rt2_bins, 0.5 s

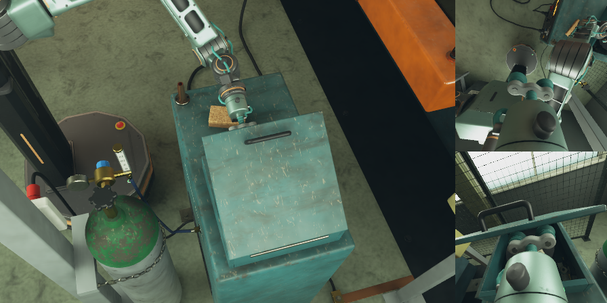R 555 -551 210, 0 -98 -19, -100 0 0, 40. L 381 -72 562, 0 0 -100, 0 -100 0, 40. Camera 362 -1089 1095, 14 49 -86, 97 -26 1

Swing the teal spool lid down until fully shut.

0 128 158 67 196 128 129 0 128 128 128 128 128 128 0
